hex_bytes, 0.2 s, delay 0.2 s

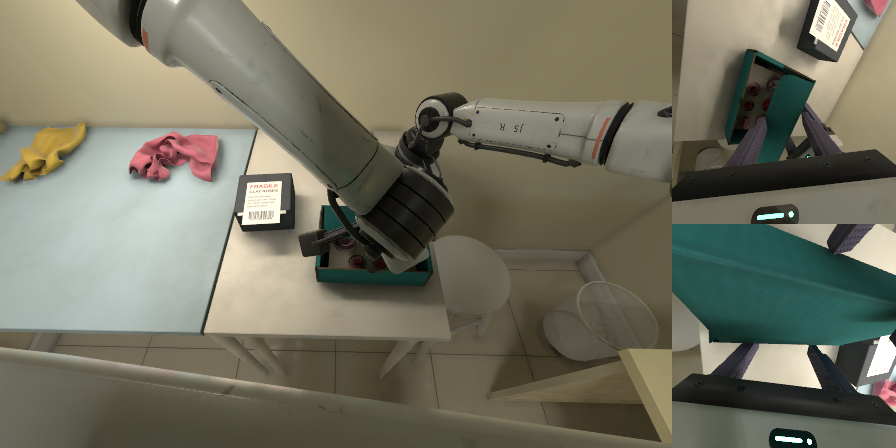R 79 518 392, -31 95 2, -95 -31 3, 90. L 60 403 293, 2 82 57, -48 -49 73, 65. Base. Head 7 55. Camera 565, 0 82 57, 100 0 0

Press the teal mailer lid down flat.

8008008008008008004CC86774C8828308157F47D6800800800800800
